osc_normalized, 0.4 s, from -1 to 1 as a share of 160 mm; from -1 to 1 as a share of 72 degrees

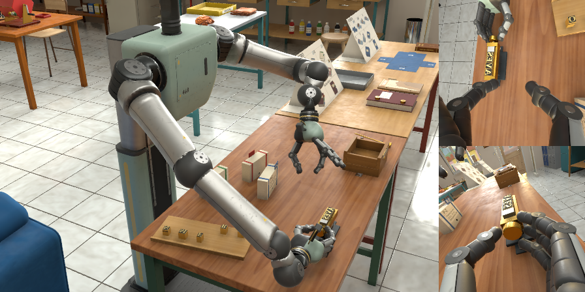R 637 -126 858, -4 99 -16, 97 0 -26, 31, tips 0 -24 145, 23 16 145, 0 25 148, -23 16 145. L 539 15 976, 24 -52 -82, -97 -5 -26, 38, tips 0 29 145, 23 -103 129, 0 -27 147, -23 -102 129. Base. Camera 1003 -1197 1714, -49 75 -46, 85 53 -3

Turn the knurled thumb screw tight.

[-0.006, 0.001, 0.002, 0.030, -0.568, 0.094, 0.67, 0.000, 0.034, 0.000, 0.000, -0.027, 0.003, 0.000, -0.049, -0.009, 0.000, -0.026, 0.003, -0.001, -0.003, 0.001, 0.000, 0.000, 0.000, 0.40, 0.000, 0.000, 0.000, 0.000, 0.000, 0.000, 0.000, 0.000, 0.000, 0.000, 0.000, 0.000, 0.000, 0.000, 0.000]
